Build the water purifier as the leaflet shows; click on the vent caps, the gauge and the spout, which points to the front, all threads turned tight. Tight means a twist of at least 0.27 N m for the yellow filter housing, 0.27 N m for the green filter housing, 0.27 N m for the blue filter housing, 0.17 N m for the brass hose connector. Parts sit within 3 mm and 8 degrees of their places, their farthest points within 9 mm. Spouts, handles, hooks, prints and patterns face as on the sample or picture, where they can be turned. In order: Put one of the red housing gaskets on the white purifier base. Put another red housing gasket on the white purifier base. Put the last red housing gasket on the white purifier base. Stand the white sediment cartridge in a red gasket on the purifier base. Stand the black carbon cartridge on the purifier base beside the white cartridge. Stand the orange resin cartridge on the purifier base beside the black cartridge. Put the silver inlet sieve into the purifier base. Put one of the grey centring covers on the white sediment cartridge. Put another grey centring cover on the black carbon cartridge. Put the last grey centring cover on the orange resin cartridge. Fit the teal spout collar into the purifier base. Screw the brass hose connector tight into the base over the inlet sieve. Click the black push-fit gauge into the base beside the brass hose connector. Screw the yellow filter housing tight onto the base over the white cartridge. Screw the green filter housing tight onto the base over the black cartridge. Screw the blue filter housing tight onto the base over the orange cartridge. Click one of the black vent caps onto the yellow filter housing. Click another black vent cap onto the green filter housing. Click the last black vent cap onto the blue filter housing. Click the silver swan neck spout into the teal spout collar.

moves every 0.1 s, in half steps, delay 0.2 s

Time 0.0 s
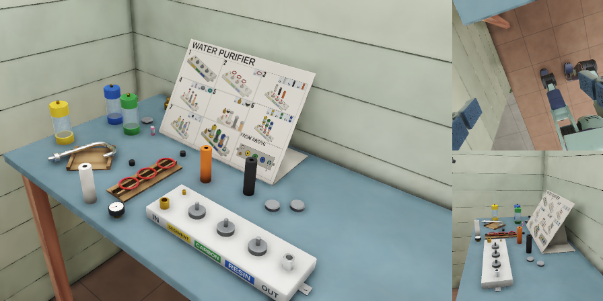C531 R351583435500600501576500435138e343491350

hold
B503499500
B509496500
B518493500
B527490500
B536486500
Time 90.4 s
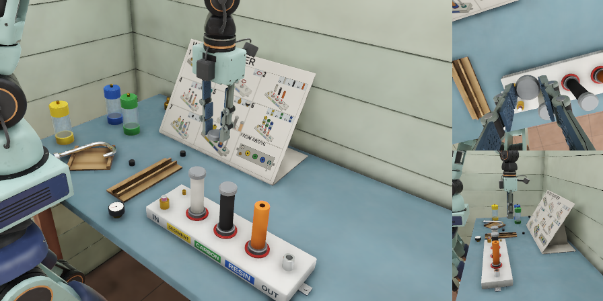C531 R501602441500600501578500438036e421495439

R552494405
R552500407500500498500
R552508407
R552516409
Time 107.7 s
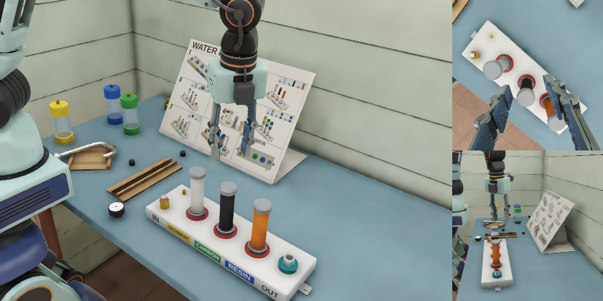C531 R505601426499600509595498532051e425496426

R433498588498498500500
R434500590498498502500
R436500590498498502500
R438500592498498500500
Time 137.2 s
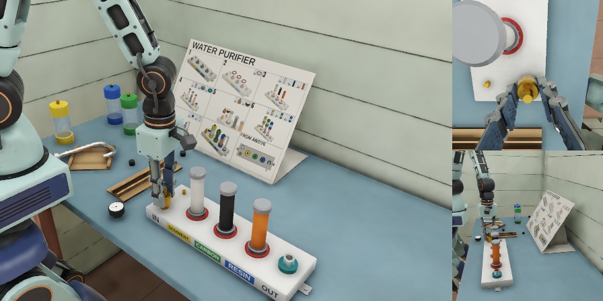C531 R470639432501600500452500413031e422495435

R500500500500604500500
R500502500500606500500
R500502500500604500500
R500502500500604500500
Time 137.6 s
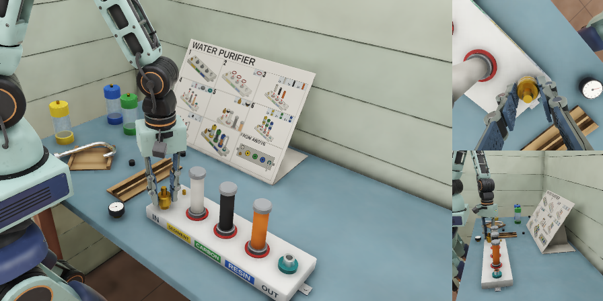C531 R470639432501600500404501472031e422495439

R500502500500604500500
R500502500500602500500
R500502500500602500500e500506524
R500502500500604500500
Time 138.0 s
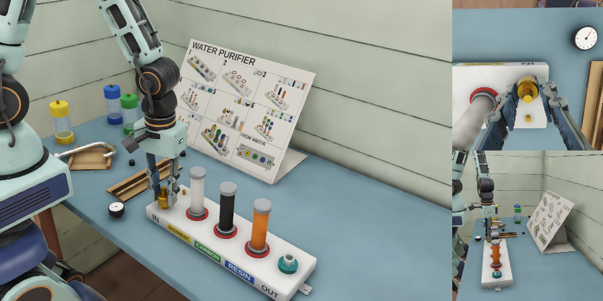C531 R470639432501600500418501557031e422497446

R500502500500604500500
R500502500500604502500
R500502500500604502500
R500502500500598500500
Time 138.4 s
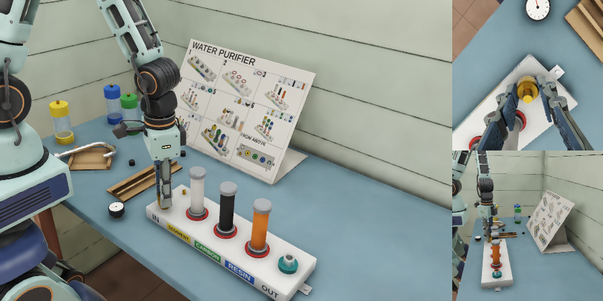C531 R470639432501600500482500598031e421499453

R500500500498560500500
R498500500500522500500
R500500500
R500500500500502500500
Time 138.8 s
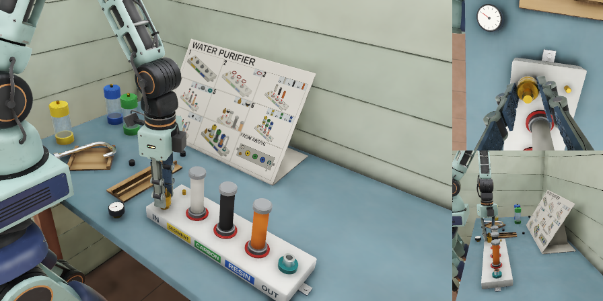C531 R470639433501600500527500596031e421501458

hold
hold
R500500500500502500513
hold
hold
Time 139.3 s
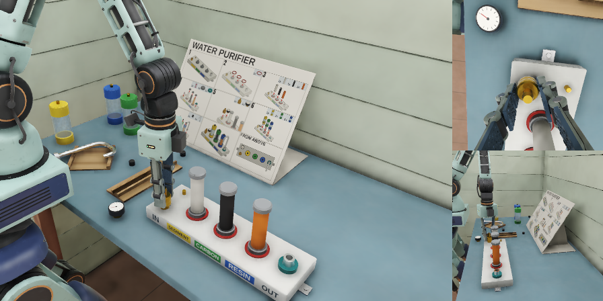C531 R470639433501600500528500596031e421501458

hold
R500500500500492500500
R500500500500456500500
R500500500500418500500
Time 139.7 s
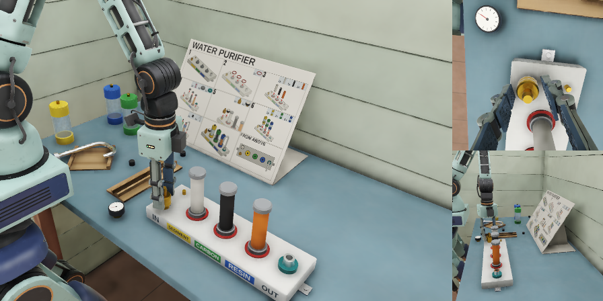C531 R470639433501600500526499596044e421501458

R500500498500400500500
R500500498500396500500
R500500500500394500500
R500500500500394500500
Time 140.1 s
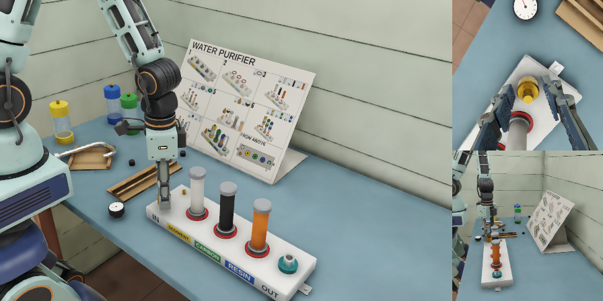C531 R470639432501600500469500595044e422499453

R500500500500396500500
R500500500500396500500
R502500500500398500500
R500500500500396500500
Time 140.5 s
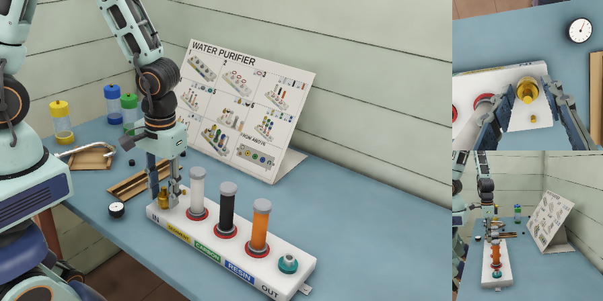C531 R470639432501600500407501536044e422497445

R500500500500398500500
R500500500500396500500
R500500500500396500500
R500500500500398500500
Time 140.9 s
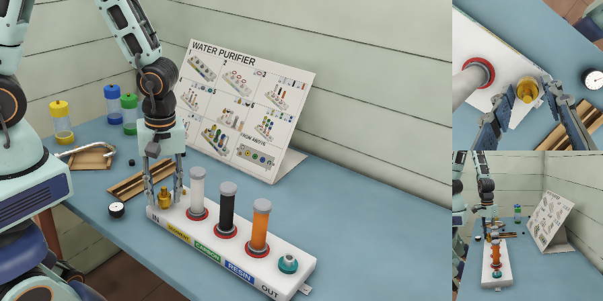C531 R470639432501600500405501467044e422496441

R500500500500398500500
R500500500500404500500
R500500500500440500500
R500500500500480500500
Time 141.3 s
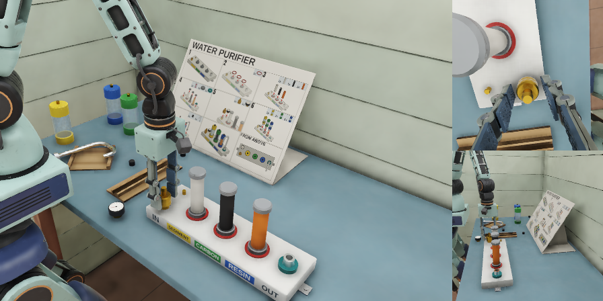C531 R470639432502600500455501411044e422495436

hold
hold
R500500500500502500476
hold
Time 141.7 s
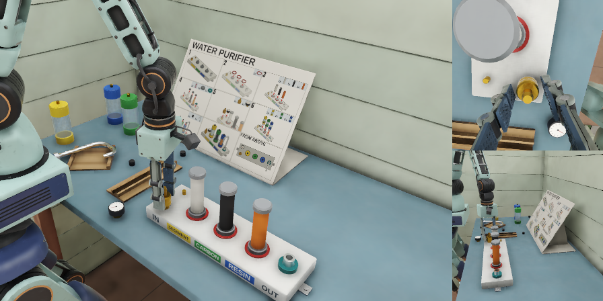C531 R470639432502600500472500404044e422495435

hold
hold
hold
hold
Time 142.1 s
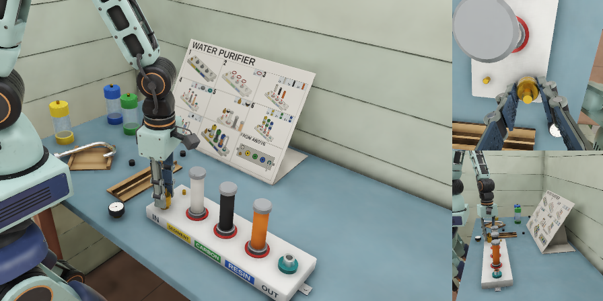C531 R470639432502600500471500404031e422495435

R500500500500508500500
R500500500500544500500
R500500500500586500500
R500500500500608500500
